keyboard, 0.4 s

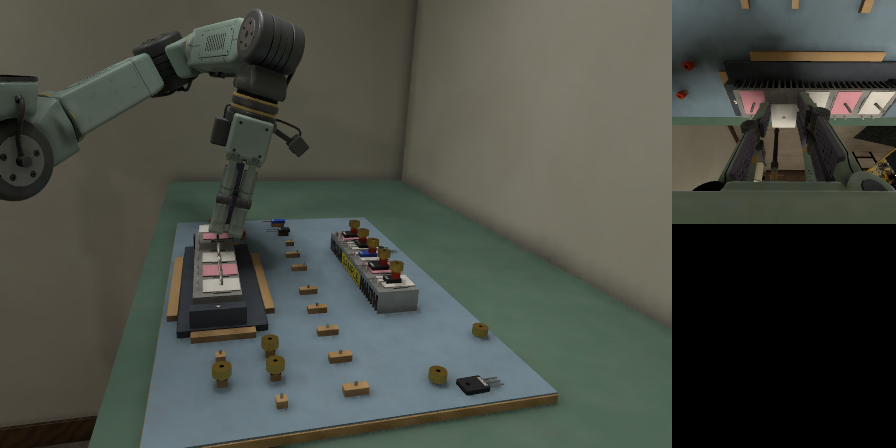R -146 198 646, -24 97 -7, 26 0 -97, 33. Base. Camera 292, 1 29 96, 100 -5 0

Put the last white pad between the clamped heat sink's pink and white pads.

> d3 f5 x5
